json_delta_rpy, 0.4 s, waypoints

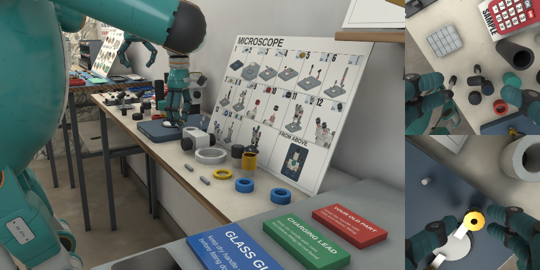R 427 -64 53, 0 -1 -100, -79 -61 1, 32, tips 0 -25 145, 12 24 146, -12 24 146. L 428 295 172, 0 0 -100, 86 -51 0, 57, tips 0 38 136, 12 -37 137, -12 -37 137. Base. Camera 34 -898 305, 46 83 -31, 87 -49 0

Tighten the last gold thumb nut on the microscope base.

{"right": {"position": {"x": -2.1, "y": 1.2, "z": -0.2}, "rotation": {"roll": 0.3, "pitch": 0.3, "yaw": 53.0}, "thumb": {"thumb_x": 0.0, "thumb_y": -0.1, "thumb_z": -0.2}, "index": {"index_x": 0.0, "index_y": 0.6, "index_z": -0.1}, "middle": {"middle_x": 0.0, "middle_y": 0.6, "middle_z": 0.2}}, "left": {"position": {"x": -0.1, "y": -0.3, "z": 0.1}, "thumb": {"thumb_x": 0.0, "thumb_y": -0.1, "thumb_z": -0.5}, "index": {"index_x": 0.0, "index_y": -0.3, "index_z": 0.1}, "middle": {"middle_x": 0.0, "middle_y": -0.3, "middle_z": 0.0}}}
